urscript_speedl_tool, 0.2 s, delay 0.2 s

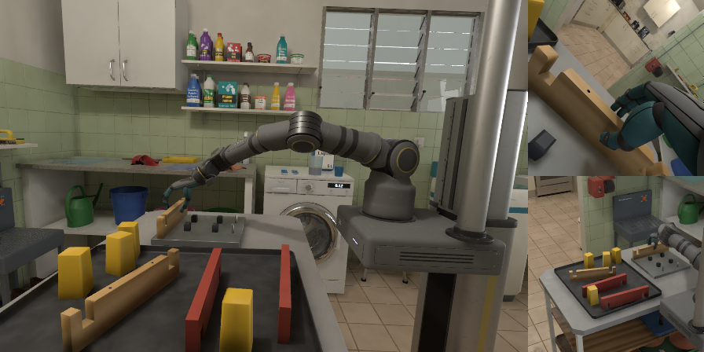R -274 251 896, -21 98 -2, -98 -21 -3, 34, tips 10 21 104, 18 68 105, 3 68 106. Base. Camera 325, 1 15 99, 100 -4 0

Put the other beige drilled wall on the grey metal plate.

speedl(in_tool([0.230, -0.056, -0.067, -0.28, 0.03, 0.16]), a=5)
rq_move(145)
set_thumb([0.000, 0.000, 0.000])
set_index([0.000, 0.000, 0.000])
set_middle([0.000, 0.000, 0.000])
set_base([0.000, 0.000, 0.00])
